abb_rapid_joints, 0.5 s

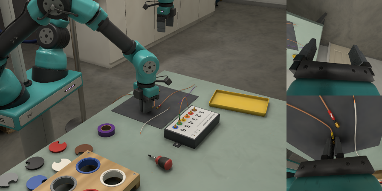R joints -22 52 96 -28 45 158, 648 -32 16, -1 -2 -100, 92 -40 0, 8. L joints 8 17 105 -24 57 5, 534 441 201, 0 0 -100, 0 100 0, 94. Camera 1147 -1066 684, -39 79 -47, 90 43 -2
T_ROB_R: MoveAbsJ [-21.9,52.0,95.8,-28.2,44.6,158.0], vmax, fine, tool0;
T_ROB_R: g_MoveTo 8.1;
T_ROB_L: MoveAbsJ [8.0,17.2,104.8,-23.7,57.5,4.7], vmax, fine, tool0;
T_ROB_L: g_MoveTo 94.0;

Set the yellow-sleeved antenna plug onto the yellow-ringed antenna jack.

T_ROB_R: MoveAbsJ [-21.3,51.8,96.5,-29.1,44.3,155.7], vmax, fine, tool0;
T_ROB_R: g_MoveTo 23.4;
